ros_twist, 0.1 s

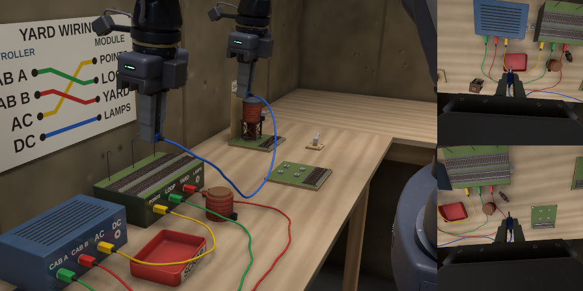R 511 -41 242, 10 0 -99, 1 -100 0, 12. L 511 285 243, 10 0 -99, 1 -100 0, 12. Base. Camera 110 828 454, 44 -83 -33, -88 -47 0

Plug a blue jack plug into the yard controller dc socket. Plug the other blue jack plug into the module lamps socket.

right_twist: {linear: {x: 0.013, y: 0.018, z: -0.067}, angular: {x: 0.00, y: 0.00, z: 0.00}}
right_gripper: {position: 0.000}
left_twist: {linear: {x: 0.010, y: -0.018, z: -0.067}, angular: {x: 0.00, y: 0.00, z: 0.00}}
left_gripper: {position: 0.000}
cmd_vel: {linear: {x: 0.000, y: 0.000}, angular: {z: 0.00}}
